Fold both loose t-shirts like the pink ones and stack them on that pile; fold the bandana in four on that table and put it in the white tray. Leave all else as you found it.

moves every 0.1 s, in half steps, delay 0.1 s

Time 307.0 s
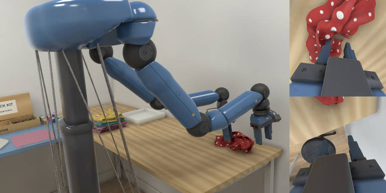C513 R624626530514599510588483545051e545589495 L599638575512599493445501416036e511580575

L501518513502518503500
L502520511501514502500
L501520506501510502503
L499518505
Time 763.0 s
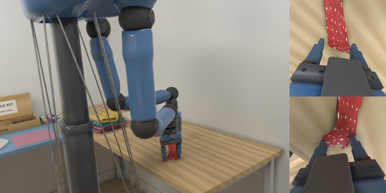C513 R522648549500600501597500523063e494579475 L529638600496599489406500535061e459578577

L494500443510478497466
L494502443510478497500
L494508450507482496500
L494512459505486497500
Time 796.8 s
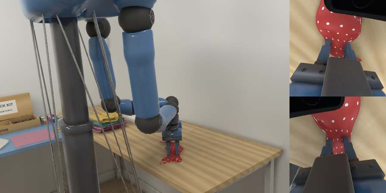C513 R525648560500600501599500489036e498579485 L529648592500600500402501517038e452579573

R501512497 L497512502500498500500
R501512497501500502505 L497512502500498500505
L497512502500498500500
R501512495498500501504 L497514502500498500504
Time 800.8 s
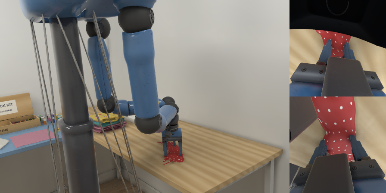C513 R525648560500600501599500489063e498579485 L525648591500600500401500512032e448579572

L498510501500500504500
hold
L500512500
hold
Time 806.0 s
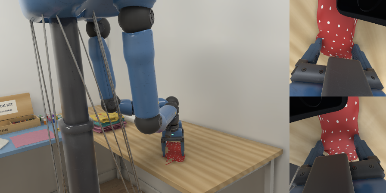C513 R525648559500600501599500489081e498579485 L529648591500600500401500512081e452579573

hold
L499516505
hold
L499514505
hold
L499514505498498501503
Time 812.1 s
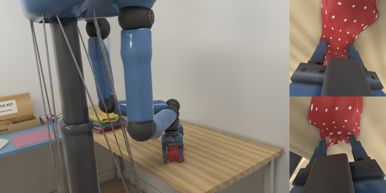C513 R523648541500600500600500499063e492579469 L529648575500600500401500511058e450579572

R499514494498500501506 L497516502500500500504
hold
R499514494497500499504 L494516501501500502504
hold
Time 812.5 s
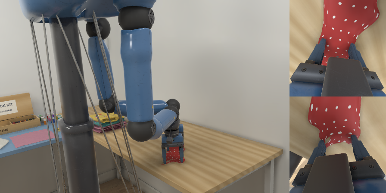C513 R523648541500600500600500498072e491579468 L529648575500600500401500511064e450579572

R499514491 L495514503498500501503
L493516504
hold
hold
hold
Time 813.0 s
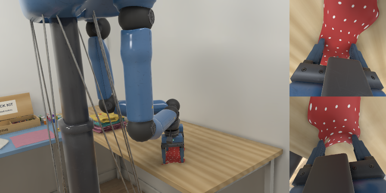C513 R523648541500600501600500498072e491579468 L529648576500600500401500511067e450579572

hold
R499516494497500499503 L494516501500500500503
hold
R498514492497500499507 L495516503501500502505
hold
R499516491497500499504 L495516503500500500503
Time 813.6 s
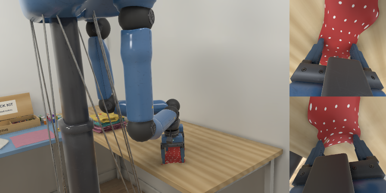C513 R523648540500600501600500498078e491579468 L529648576500600500401500511071e450579572

hold
R499516491497500499504 L495516503498500501504
R498516489
R498514489497500499504 L495516503501500502504
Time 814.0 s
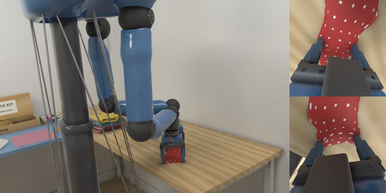C513 R523648540500600501600500498084e491579468 L529648576500600500401500511075e450579572

R498516489
L495516503
R498516489
hold
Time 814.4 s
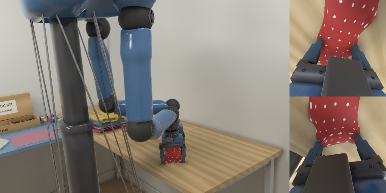C513 R523648540500600501600500498088e491579467 L529648576500600500401500511078e450579572

hold
R499502491496498500503 L495502503501498502503
R500488493496500500503 L493488504501498502503
R502468508 L499468510500500500500
R502456522500502500492 L500456519500502500496
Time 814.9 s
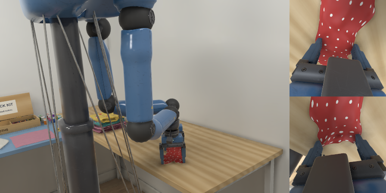C513 R523647539500600499600500498088e491579467 L528647576500600500401499510079e449580572

R503464536500502500493 L498464529500502500500
R507478547500504500483 L497478539500504500485
R509488555500506500500 L499490545500504500500
R510496559498506501482 L500496547500504500480
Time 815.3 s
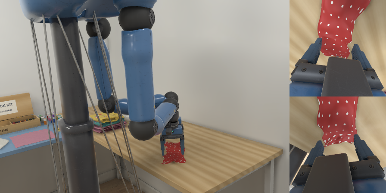C513 R524639546500600499600500496080e493579473 L528639582500600500401500512081e449579572

R510500559498504501500 L500500547500504500500
R508500556500504500500 L498502548500504500500
R506502550500506500500 L497504541501504502500
R505504544 L499504533501504502500
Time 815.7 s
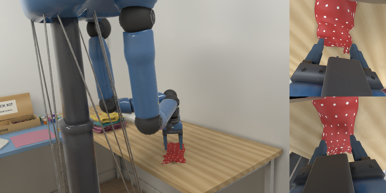C513 R526639559500600499600500492062e498579485 L527639593500600500401500515062e450579573

R503506533500504500500 L499504526
R503504521 L500504519
R502502511 L501502509
hold
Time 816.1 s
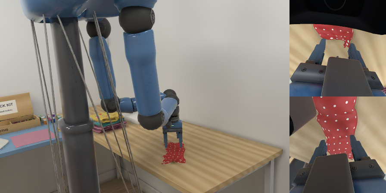C513 R527640567499600498599500489062e500577492 L527640599499600500401499517061e452579573

hold
R501504502502500499503 L501506497500502500500
R505512504502500499505 L503512498499502498503
R505518504 L505518497501502497500
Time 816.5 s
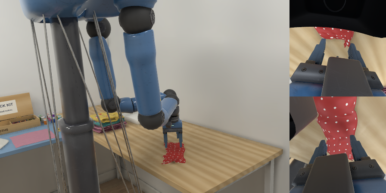C513 R527640567500600499599500489062e501577493 L527640599499600500402499518061e452579574

R505522504502500499500 L503522498
R502522503 L502522499500502500500
R500518500 L500518500
R500512500 L500514500
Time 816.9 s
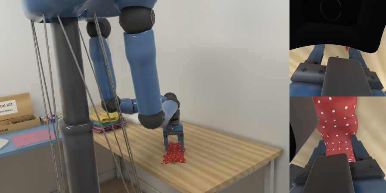C513 R528645568500600499599500489067e501577493 L528645599500600500402500519064e452579574

R500510500 L499510498
hold
hold
hold
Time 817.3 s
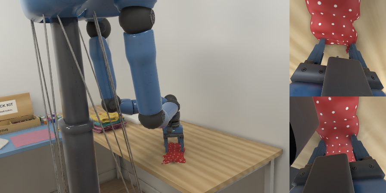C513 R528647568500600500599500489067e501577494 L528647599500600500402500519064e453579574

R499504498 L500504500
R499512498 L501514502
R500514500 L501518502500500500497
R500512500 L500518500500500500509
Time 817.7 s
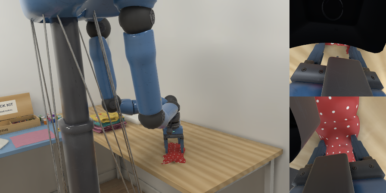C513 R527648568500600500599500489067e501577494 L528648599500600500402500519064e453579574

hold
R502512499 L498516501
R502514499 L498514501
hold
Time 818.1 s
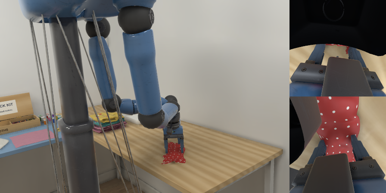C513 R527648568500600500599500489067e501577494 L528648599500600500402500519062e454579574

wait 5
L498514501500500500500
L497514502501500502503
L498514504501500502503
R502514499500500500503 L499516505500500500505
L500516507
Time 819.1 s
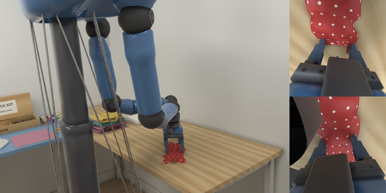C513 R527648568500600500599500489067e501577494 L528648599500600500402500519065e454579574

R502514499500500500505 L501516509501500502505
L500514512
R500516500498500501507 L499516510500500500503
L501516509
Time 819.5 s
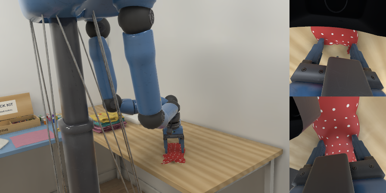C513 R528648568500600501599500489074e501577494 L529648600500600500402500519072e454579574

L501516509501500502504
L500516512
R501514497500500500504 L500516512500502500503
R501516497 L500516512
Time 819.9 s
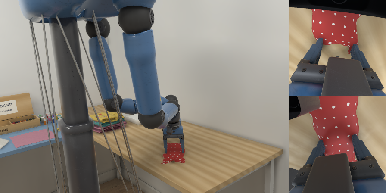C513 R527648568500600500599500489077e501577494 L529648601500600500402500519078e455579575

hold
L500516507
L500516507
hold
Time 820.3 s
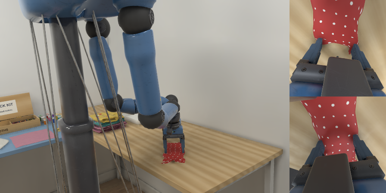C513 R528648568500600501599500489077e501577494 L529648602500600500402500520078e456579575

L499516505503500501503
L499516505503500501503
L498516504500500500503
hold
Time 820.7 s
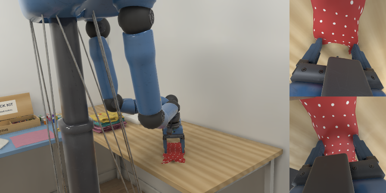C513 R528648568500600501599500489077e501577494 L530648602500600500402500520080e456579575

hold
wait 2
R499516498498500501503 L498516504
hold
R498518497500500500505 L499516505501500502504
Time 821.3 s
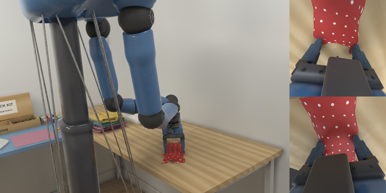C513 R527648568500600500599500489077e501577494 L530648602500600500402500520080e456579575

L498516508
R498516497498500501503 L498516508501500502507
L497516506501500502500
R500518496498502501503 L499518505501500502503
